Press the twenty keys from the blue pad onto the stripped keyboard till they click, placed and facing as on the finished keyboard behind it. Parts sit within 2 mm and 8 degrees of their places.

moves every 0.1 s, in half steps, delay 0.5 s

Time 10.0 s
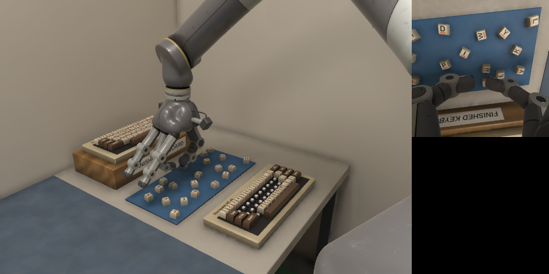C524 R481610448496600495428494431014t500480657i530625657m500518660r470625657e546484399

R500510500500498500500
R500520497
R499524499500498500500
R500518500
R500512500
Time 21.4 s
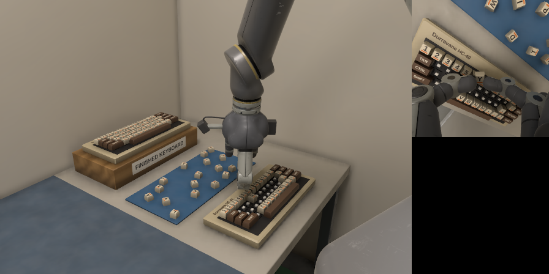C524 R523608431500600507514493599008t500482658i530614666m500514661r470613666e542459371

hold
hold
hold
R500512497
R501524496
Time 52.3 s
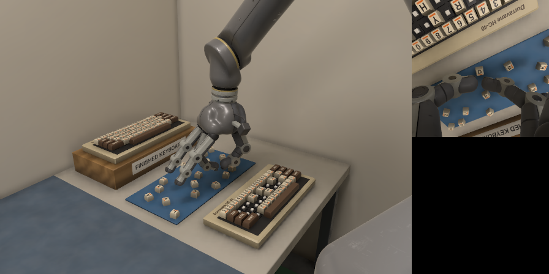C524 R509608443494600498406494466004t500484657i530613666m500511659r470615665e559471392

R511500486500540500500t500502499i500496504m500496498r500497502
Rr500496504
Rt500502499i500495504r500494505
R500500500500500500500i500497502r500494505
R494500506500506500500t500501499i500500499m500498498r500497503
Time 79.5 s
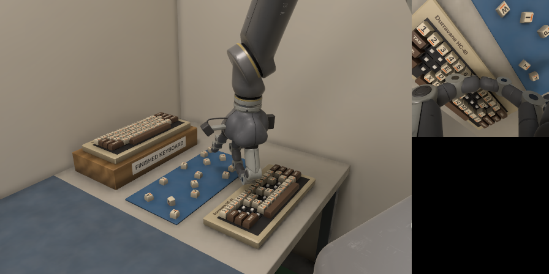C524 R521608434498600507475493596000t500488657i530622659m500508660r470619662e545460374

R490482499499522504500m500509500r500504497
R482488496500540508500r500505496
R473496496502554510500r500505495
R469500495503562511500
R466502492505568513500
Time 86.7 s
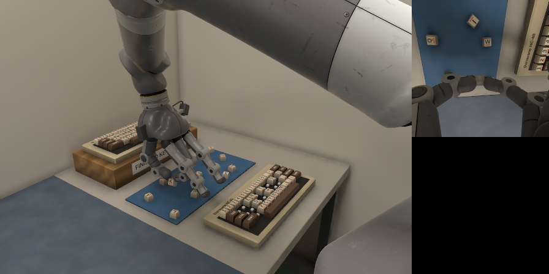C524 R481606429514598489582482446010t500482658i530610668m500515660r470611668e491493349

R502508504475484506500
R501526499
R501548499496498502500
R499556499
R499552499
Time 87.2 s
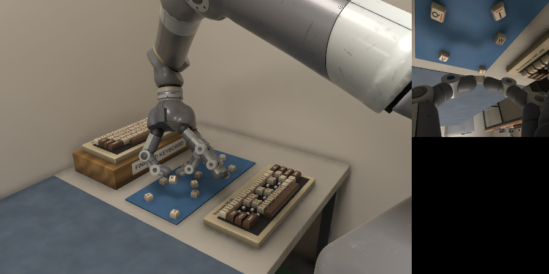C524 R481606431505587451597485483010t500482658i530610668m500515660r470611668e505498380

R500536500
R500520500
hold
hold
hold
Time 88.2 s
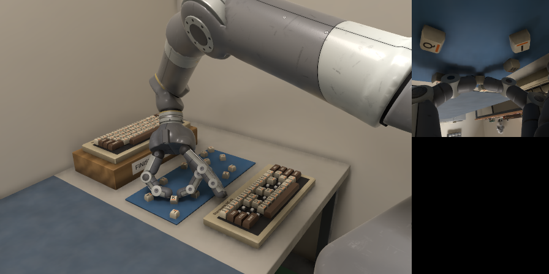C524 R481620431505583444599486490010t500482657i530610668m500515660r470611668e507514389

Ri500508495r500508494
Ri500510492m500501500r500510492
Ri500509493r500510492
R500488500i500505496r500507494
R500468500
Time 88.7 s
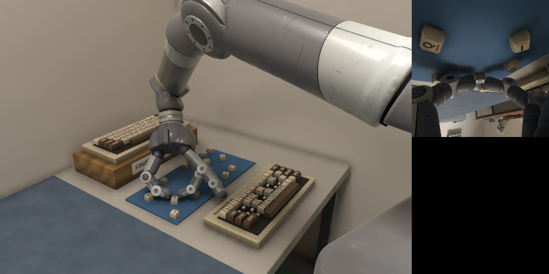C524 R481620431505583444599486490013t500480658i530610668m500517660r470611668e506513389

R503460500i500504496r500502498
R501470499
R499480499506502500500r500501499
R499482499516502498500
R501484496530502498500
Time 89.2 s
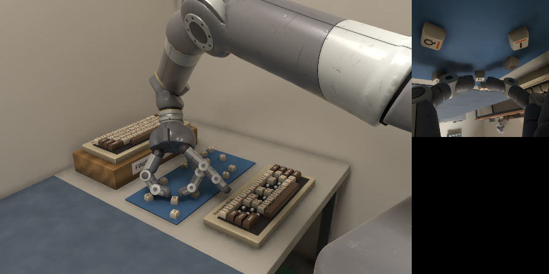C524 R481617431505583444599487490016t500479657i530622659m500518660r470623658e507511388

R500490494541502498500
R498496493549502498500
R500498494552502498500
R500496494547502498500
R501496496535500498500
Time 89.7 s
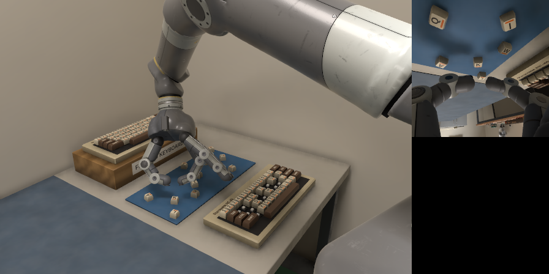C524 R482611431505587451598487487016t500479657i530624657m500518660r470624657e506504384

R501500499523500500500
R500500500
hold
R500500500501500499500
hold
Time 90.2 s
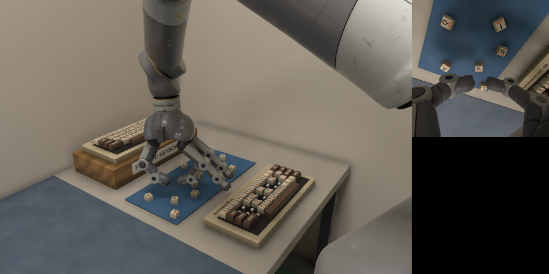C524 R481610430505599491598493481016t500479657i530624657m500518660r470624657e499486359

hold
R500500500500486500500t500501500
R500500500500470500500
R500500500500450500500
R499500499500434500500
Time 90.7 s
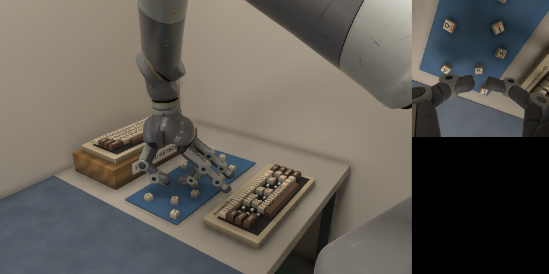C524 R482610430506600499598494480016t500479657i530624657m500518660r470624657e498484353

R500500500500422500500
R501500499500414500500
R501500499500412500500
R499498499500414500500
R499498499500414500500
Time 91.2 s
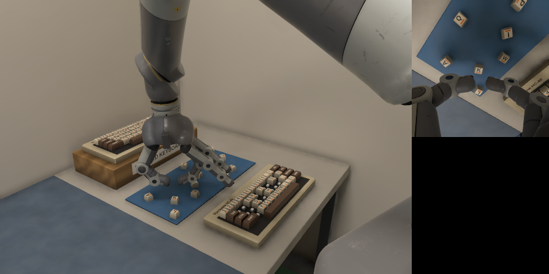C524 R481610430506600501599494509015t500480657i530624657m500518660r470625657e499482354

R501500499500414500500
R501500501500412500500
R500500500500412500500
R500500500499414501500
R501500499499414501500
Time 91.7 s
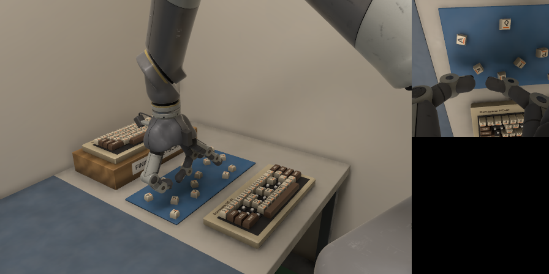C524 R481610430504600505560494580015t500480657i530624657m500518660r470625657e507475359

R500498500500414500500
R500498500500414500500
R500500500500414500500
R501502501500414500500
R501512499500418500500
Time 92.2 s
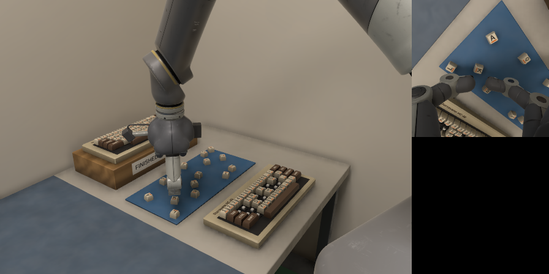C524 R481610430499600506480494598015t500480657i530624657m500518660r470625657e517471366

R500524500497426500500
R500530500497446500500
R500528500500466500500
R499516499501482501500
R500504500
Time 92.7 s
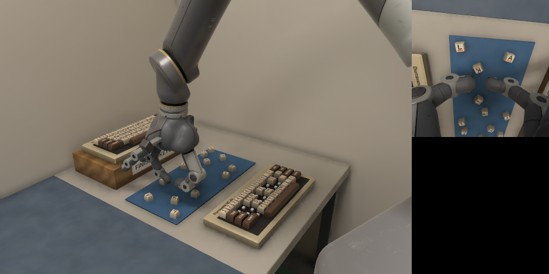C524 R481611430495600504414493550015t500480657i530624657m500518660r470625657e527469375

hold
hold
R501510501
R501518501
R501518501
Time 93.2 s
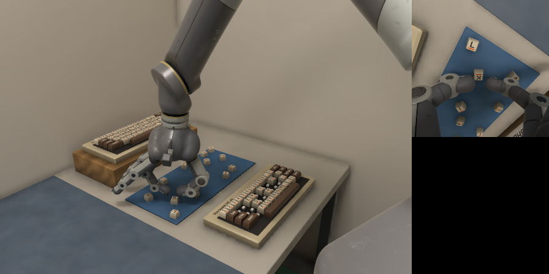C524 R481617430494600501401494514015t500480657i530624657m500518660r470625657e531474382

R501510501
R500504500
hold
hold
Rt500504500m500496500
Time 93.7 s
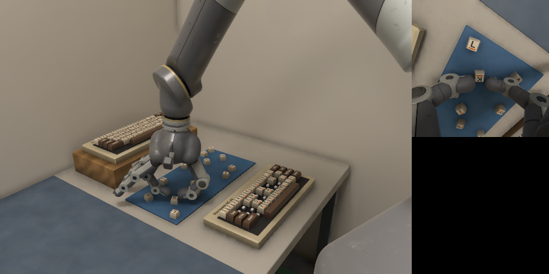C524 R481619430494600501401493515015t500480657i530624657m500518660r470625657e531475383

Rm500495500
Rt500504500m500495500
Rt500504501m500495500
Rt500499500i500499501m500498499r500499501
Rt500499499i500497503r500497503
Ri500495504r500495504
R501498499i500495504r500495504
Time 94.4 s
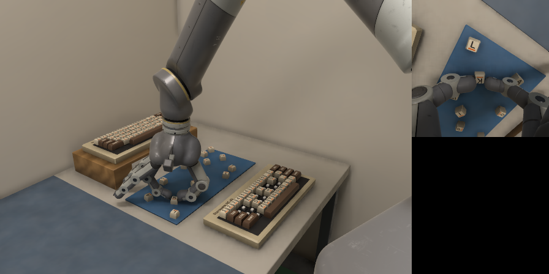C524 R481620430494600501401493515010t500482657i530624657m500515660r470625657e530476384

R503490500i500496503m500499499r500496503
R501478501t500501500i500498502r500498502
R503466500500498500500
R523452502499488499500
R550446506500476500500r500499501
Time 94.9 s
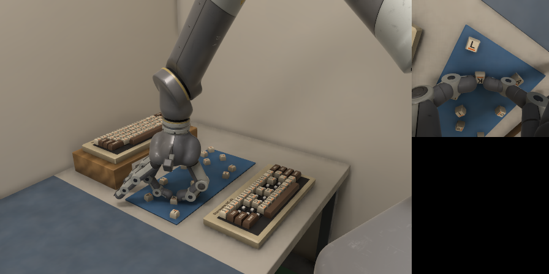C524 R481620430494600501401493515009t500482657i530622659m500514660r470622659e530475384

R579464510500460500500
R601488514500450500500
R609500513499446499500
R609502513499444499500
R608500512500444500500
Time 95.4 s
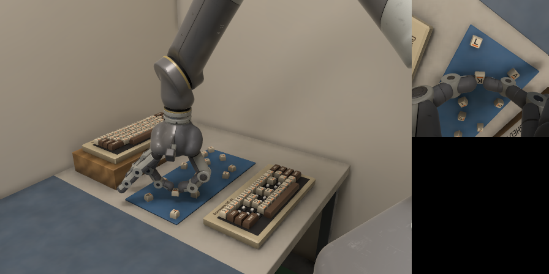C524 R483613430494600501401494511009t500482658i530618662m500514660r470618662e534471381

R609500513500446500500m500499500
R611500512499446499500
R605502512499446499500
R585508510499456499500
R560514507500470500500
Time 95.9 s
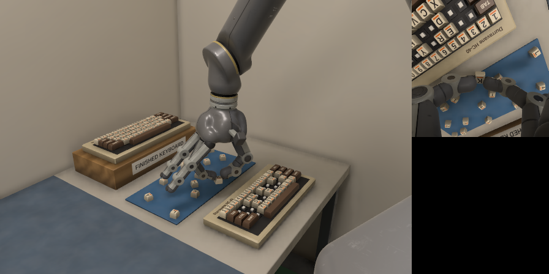C524 R510608433494600498407494465009t500482658i530618663m500514660r470618663e554464383

R530510504500484500500
hold
hold
hold
R499512501
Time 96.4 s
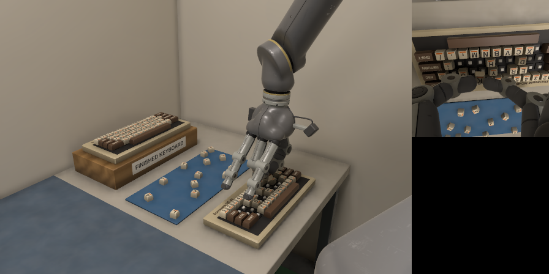C524 R538609436496600495435494424009t500482658i530618663m500514660r470618663e573464385

R499522501
R497520500
R499512499
R500506500
Rt500501499
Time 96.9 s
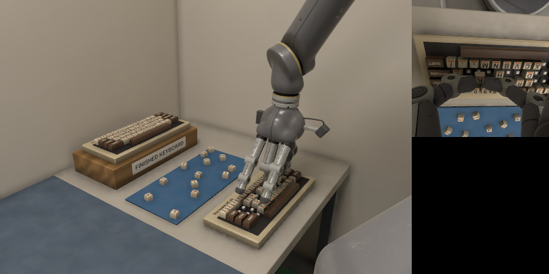C524 R542610437496600495440494420009t500482658i530618663m500514660r470618663e576464386

Rt500501500m500498499
hold
hold
Ri500501499m500500499r500502498
R500498500t500499500i500504496m500501500r500505496
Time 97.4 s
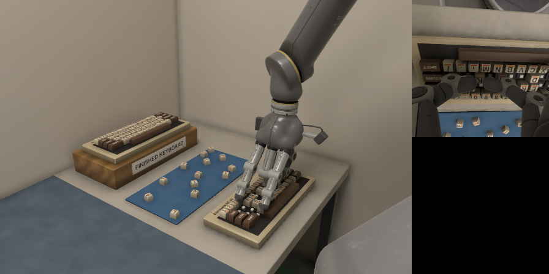C524 R542614437496600495440494420009t500482658i530618663m500514660r470618663e575467389

R500494497i500507494m500503500r500507494
R500490497
hold
Rr500502498
R500500500r500503497
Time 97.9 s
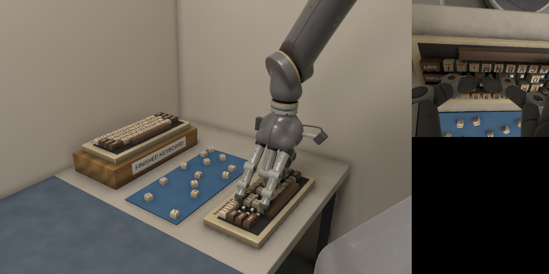C524 R542614437496600495440494420008t500483658i530618663m500513660r470618663e575467389

hold
Rt500504500m500496500r500502498
Rt500505500m500495500
hold
Rt500504500m500495500
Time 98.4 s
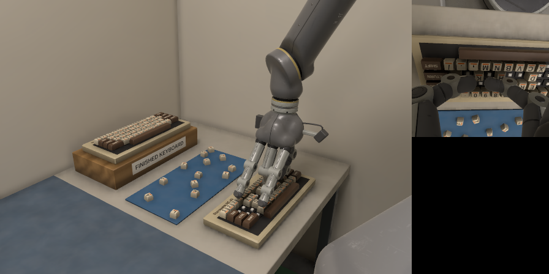C524 R542613437496600495440494420011t500482658i530625657m500516660r470622659e575466388

Rt500504500m500495500
Rm500495500
R500502500t500504500m500497500
R500510500t500500499i500498502m500499499r500502498
R500520500t500500499i500497503m500498499
R500528500r500501499
R499536499t500500501
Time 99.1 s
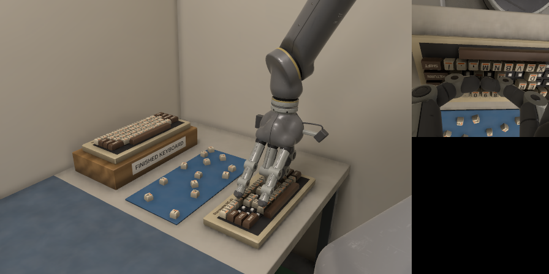C524 R542613437496600495440494420000t500487658i530625657m500510660r470622660e575466388

R499534499
hold
hold
R500496497m500498503r500504497
R496466499t500496504i500501499m500502503r500505496
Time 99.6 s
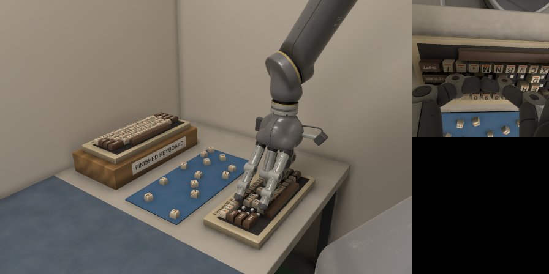C524 R542615437496600495440494420000t500489656i530623659m500509658r470620661e575467389

R476460510500498500500t500493502i500502498m500508501e487484482
R452468521500496500500t500492501i500503497m500509500
R423488537499494499500t500494500r500502498
R403498549500492500500i500504496
R395500549500492500500
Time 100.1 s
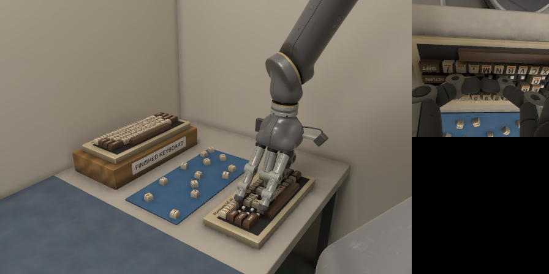C524 R542614437496600495440494420000t500488656i530622659m500509659r470620661e575467388

R395502549500492500500i500504496
R394520550501492501500
R398538549501492501500
R417540540
R441532527501496501500
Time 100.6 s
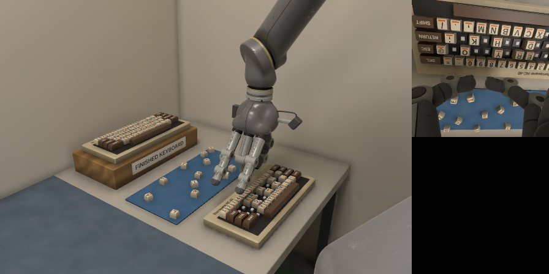C524 R526608444496600495444494418014t500480658i530622660m500518660r470623659e567469390

R471516513
hold
hold
hold
R500510500
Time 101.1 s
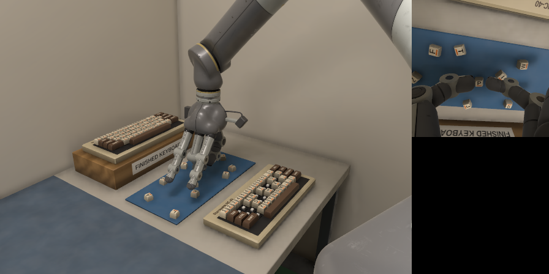C524 R499614457497600494449493414015t500480658i530622660m500518660r470623659e551486401

R501520499
R501518499
R500510500
R501504501
hold
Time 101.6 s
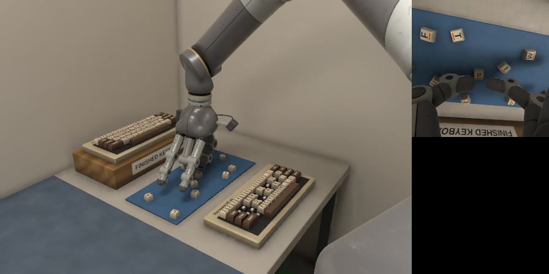C524 R495616459497600494451493413015t500480658i530622660m500518660r470623659e549489403

R500500500
hold
hold
hold
Rt500505500i500503497m500495500r500502498
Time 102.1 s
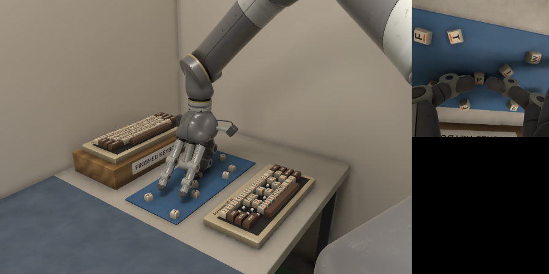C524 R495620459496600494451493413015t500480658i530622660m500518660r470623659e549491404

hold
Rt500505500m500495500
Rt500504500m500495500
Rt500499499i500503498m500498498r500501498
Rt500499499i500501499r500500499
R500500500r500500499
R500496500i500498502m500498499r500502499
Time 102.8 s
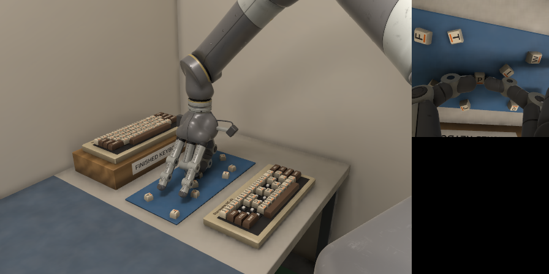C524 R495620459496600494451493413009t500483658i530621660m500515660r470622659e549491404

R500484500i500497503m500499500
R500470500i500497502
R504458498500508500500i500499500r500500499
R511448497500522500500i500500499r500498502
R521454495500540500500t500501500i500499501r500497502
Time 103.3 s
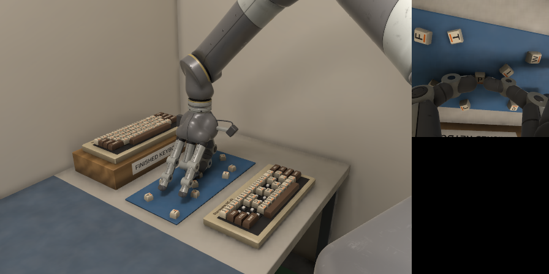C524 R495620459496600494451493413009t500482658i530622659m500514660r470618663e549491404

R532478492499560499500
R541498489499576499500r500499501
R545502488499584499500
R548500488500586500500t500501499
R548498488500588500500r500501499
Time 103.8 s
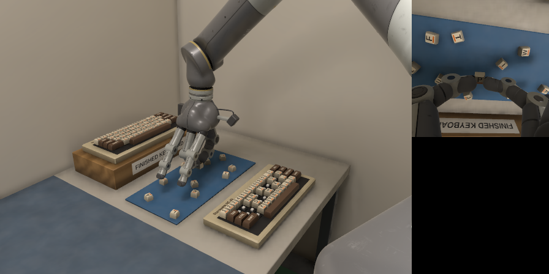C524 R496611459496600495444494417009t500482658i530619661m500514660r470620661e550484400

R548500488500590500500r500502498
R545500488500590500500
R545500488499590499500r500499500
R545498488499588499500r500498502
R545500488500588500500
